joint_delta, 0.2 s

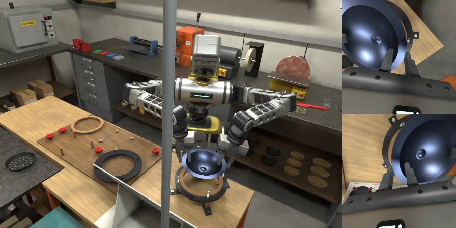R joints 108 21 -98 74 -66 84 -127, 511 -48 156, 0 20 -98, 0 98 20, 27. L joints 111 30 -103 79 -64 83 -132, 511 111 155, 0 -20 -98, -2 98 -20, 27. Torso joints 381. Base. Camera 1289 -14 823, -86 -11 -51, -14 99 3

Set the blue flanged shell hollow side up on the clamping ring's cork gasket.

R498498505502504491502498 L498498505503506492500498
